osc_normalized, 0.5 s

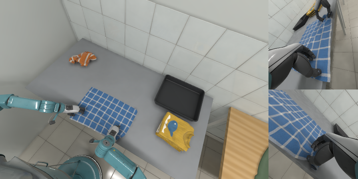R 493 -164 794, 0 0 -100, 100 0 0, 30, tips 16 28 122, 21 75 124, 4 71 124. L 489 139 795, 0 0 -100, -71 71 0, 44, tips 15 -18 124, 21 -77 126, 4 -76 125. Base. Camera 406 -290 1692, 45 15 -88, 45 -89 7

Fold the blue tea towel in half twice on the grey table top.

[0.007, 0.004, 0.024, 0.002, -0.007, 0.000, 0.33, -0.002, -0.027, 0.009, 0.000, 0.000, 0.000, 0.000, -0.008, 0.005, 0.000, 0.000, 0.000, 0.000, 0.000, 0.000, 0.11, 0.000, 0.000, 0.000, 0.000, 0.000, 0.000, 0.000, 0.000, 0.000, 0.000, 0.000, 0.000]
